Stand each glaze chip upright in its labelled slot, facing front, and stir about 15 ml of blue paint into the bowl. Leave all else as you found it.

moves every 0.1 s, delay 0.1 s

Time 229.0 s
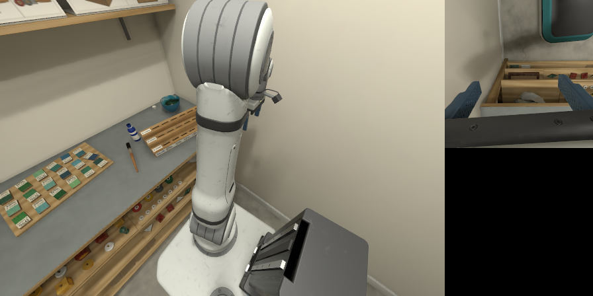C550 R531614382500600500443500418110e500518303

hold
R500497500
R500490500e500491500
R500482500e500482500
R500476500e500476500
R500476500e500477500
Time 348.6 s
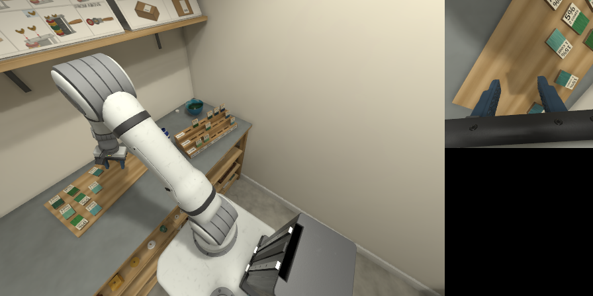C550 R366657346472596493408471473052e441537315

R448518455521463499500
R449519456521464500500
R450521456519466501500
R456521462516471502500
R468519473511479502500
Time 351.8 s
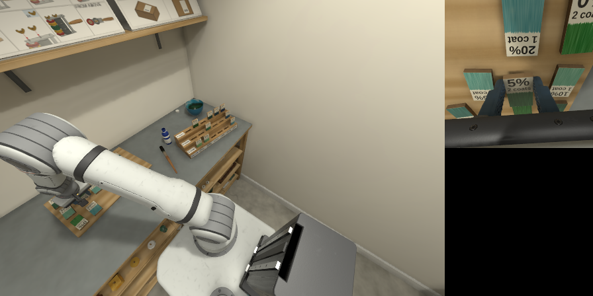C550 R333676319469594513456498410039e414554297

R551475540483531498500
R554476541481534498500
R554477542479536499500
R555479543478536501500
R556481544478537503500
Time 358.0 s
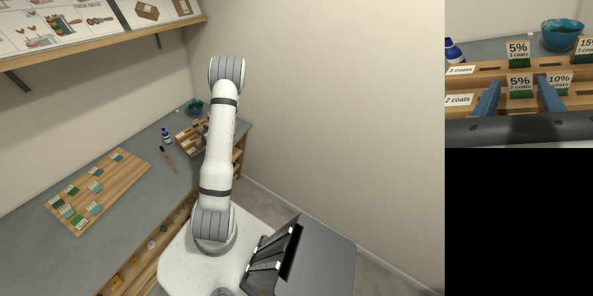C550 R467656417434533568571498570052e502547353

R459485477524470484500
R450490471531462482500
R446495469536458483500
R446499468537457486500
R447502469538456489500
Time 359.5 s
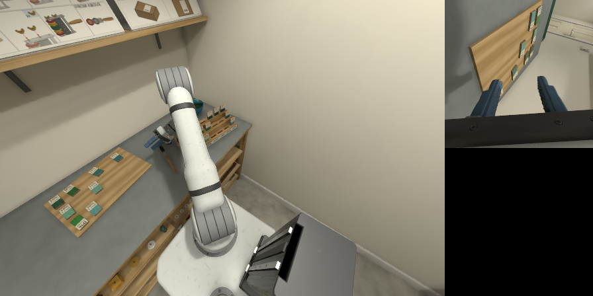C550 R398654376429541443496417445052e461557356

R456507474529453516500
R456507474527452518500
R456509473525452518500
R456509473524451518500
R456509473522450518500
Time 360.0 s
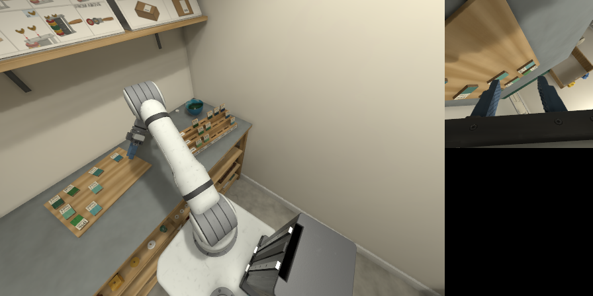C550 R376658363472561426570460441052e438565348

R455510473520449518500
R454512473518448517500
R453512472517447516500
R453514471516447515500
R453516470515446513500
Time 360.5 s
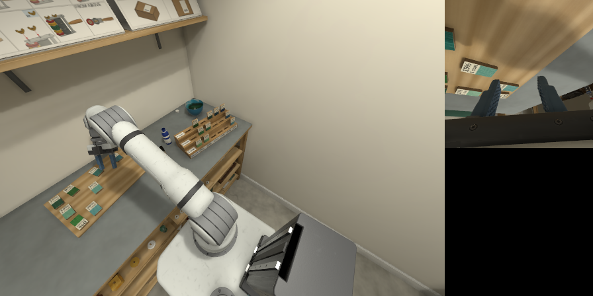C550 R352663349512583445598498518052e415578333

R455517472513450510500
R463517478510461507500
R476516486507474504500
R489512494503487502500
R496508498501496501500
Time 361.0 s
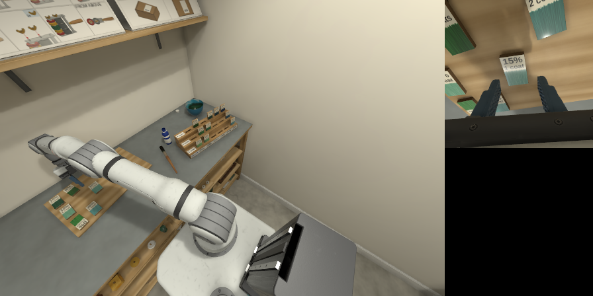C550 R332671337528594480557500582052e400596316

hold
hold
hold
hold
R500506501
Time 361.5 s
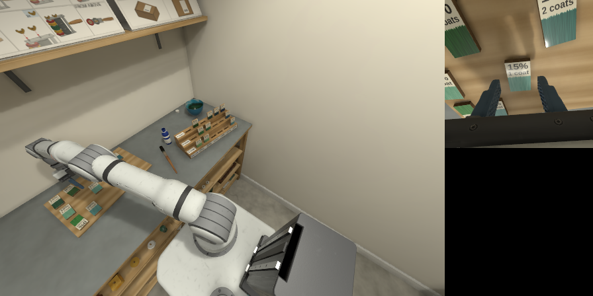C550 R331674336528594482554500584052e399598315

R500513501500499500500
R500518501
R500516500
R500512499
R500508499
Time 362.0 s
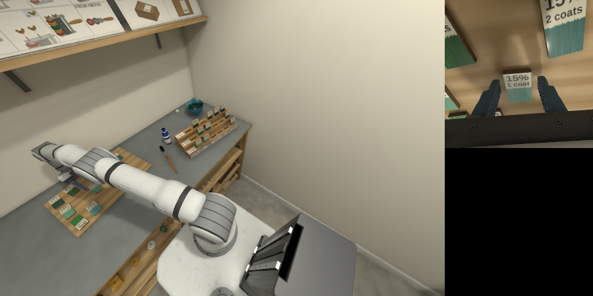C550 R331680337529594482554500584052e399602315

R500504500
hold
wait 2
R500500500500500500460
R500500500500500500460
R500500500500500500460
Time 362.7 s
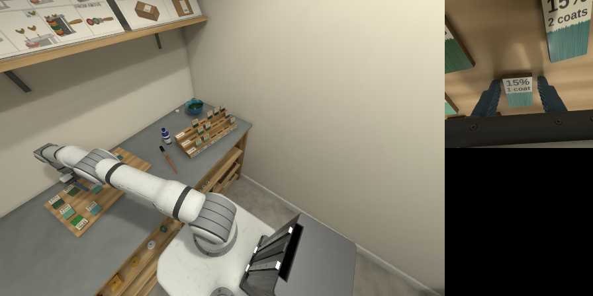C550 R331682337528594482554500584052e399604315

R500500500500500500460
R500499500500500500460
hold
hold
R501496500
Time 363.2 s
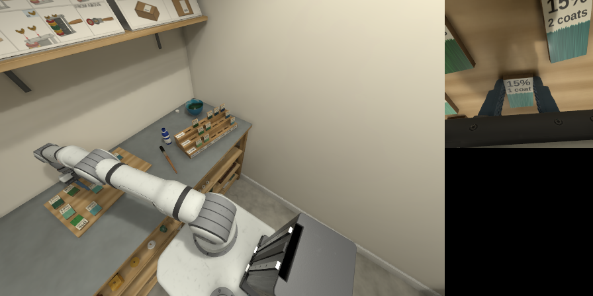C550 R331682337529594482554500584039e399604315

R501490500499501500500
R504477502499504500500
R510465506499509499500
R524456514497522497500
R538454522494535495500
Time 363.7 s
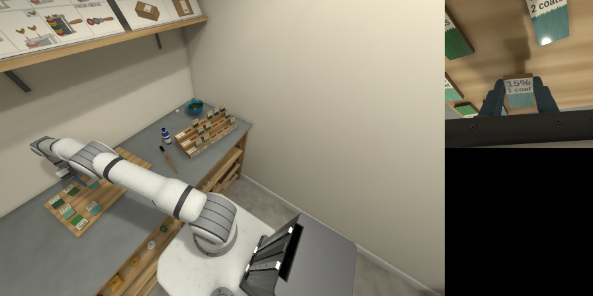C550 R334671338527594478561500579039e400596316

R549458530491546492500
R554464532490552490500
R556471533489554488500
R556474533488554487500
R555478532486554486500
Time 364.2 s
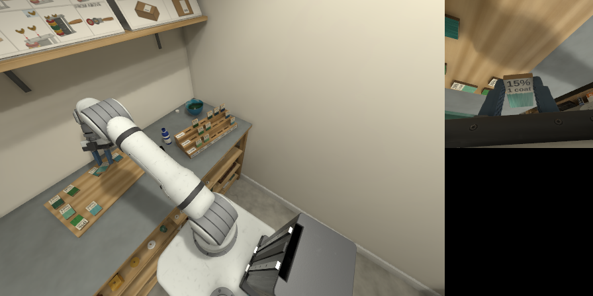C550 R359653353508585447600494506039e420568331

R553481531485553486500
R553484531483552485500
R552485531482551485500
R552487530480550485500
R551488530478550486500
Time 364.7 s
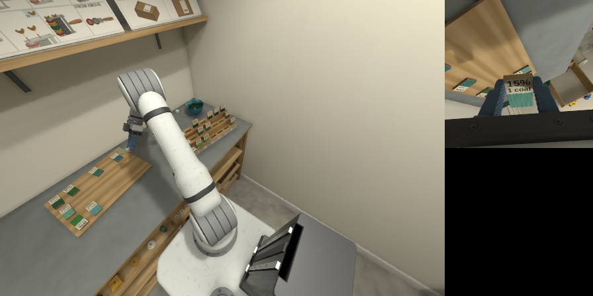C550 R386644369470569434561461431039e445553343

R551489529476550487500
R551490530475549488500
R551491530473547489500
R551492530471547491500
R551494530470547493500
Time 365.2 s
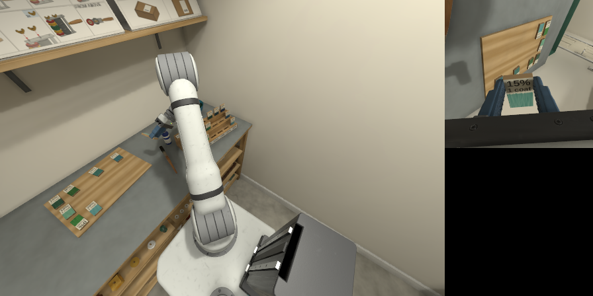C550 R412639384431553452484423438039e470545348

R552494530469546495500
R553495531467546497500
R554497532466545500500
R554498532466545503500
R555499532466544505500
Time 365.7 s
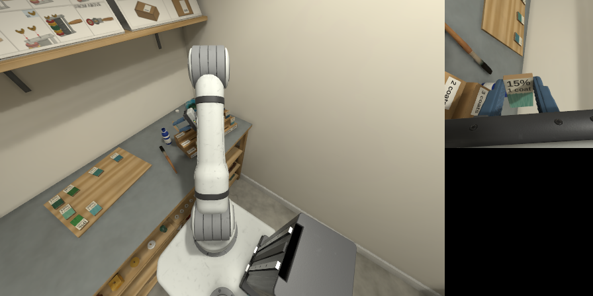C550 R439637400409541493459411518039e490540347

R556501533465543508500
R557503534465543512500
R558506535465542515500
R560510535466541518500
R560516535467540521500
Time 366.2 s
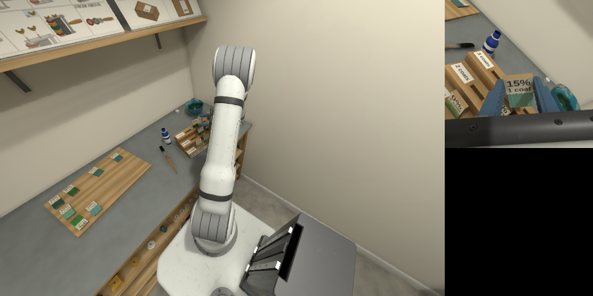C550 R468638417414534539514442580039e506540345

R558522535469539522500
R549529529473532520500
R537535522479524517500
R521538514487514511500
R509535507493507505500
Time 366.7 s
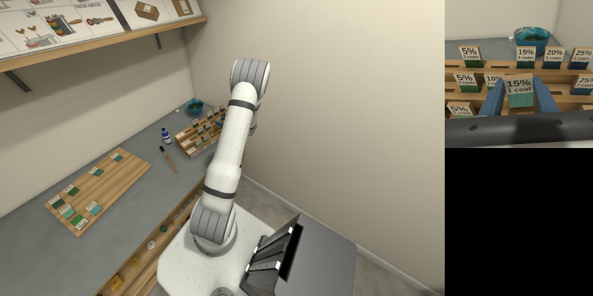C550 R493652431434533567570496571039e517549351

R502524502
R500513500
hold
hold
hold
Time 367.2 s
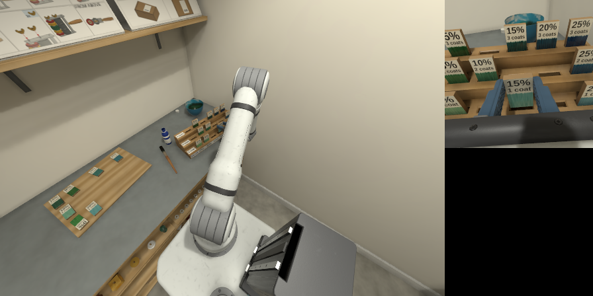C550 R495661432435534568572500569039e519556356

hold
R499501500
R499503500500500501500
R499505500
R500506500
R500506500
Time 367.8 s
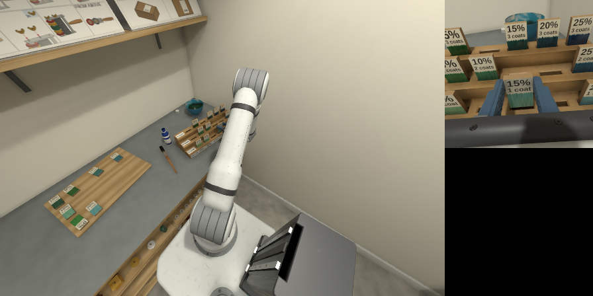C550 R494662432435533568572500569039e520557357

R500506500
R500506500
R500506500
R500506500
R500506500
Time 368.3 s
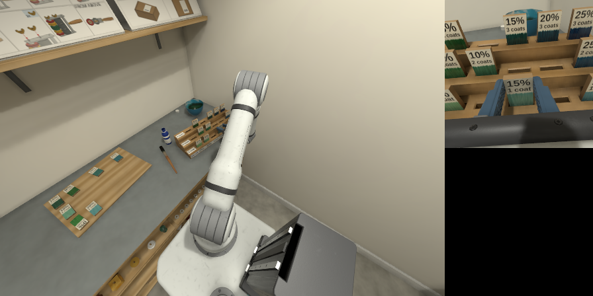C550 R494665432435533568572500569039e520560359

R500506500
R500506500
R500504500
hold
hold
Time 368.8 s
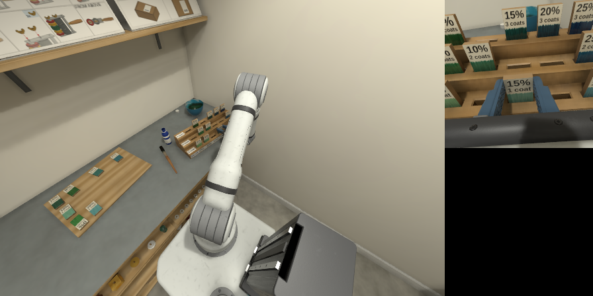C550 R494668432435533568572501569039e521562360

R500500500500500500500
hold
hold
hold
R500500500500500500513
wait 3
R501499499
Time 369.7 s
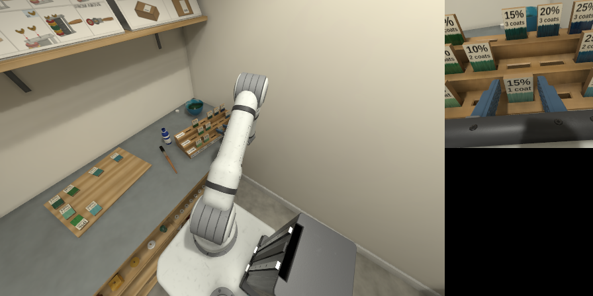C550 R494668432435533568572501569052e521562360

R503497497
R505493493
R508487489
R505483486499498499500
R494480484499495497500
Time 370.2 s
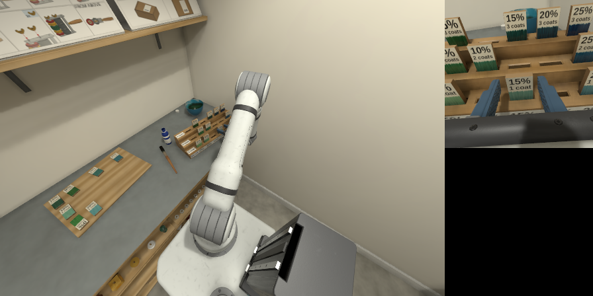C550 R496665430435533568572501569052e522560358

R478481478498490495500
R461483466497483492500
R451487457496477489500
R446491452496473487500
R444495451496472486500
